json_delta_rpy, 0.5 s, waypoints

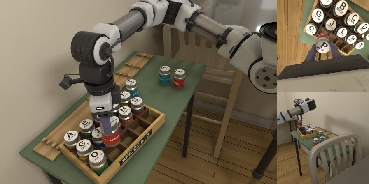R 592 300 173, 0 0 -100, 59 -81 0, 43. Base. Camera 297 578 585, 44 -65 -62, -86 -51 -7

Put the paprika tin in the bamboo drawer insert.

{"arm": {"position": {"x": 0.4, "y": -0.4, "z": -39.7}, "rotation": {"roll": 0.0, "pitch": 0.0, "yaw": -0.2}, "grip": 0.31}}
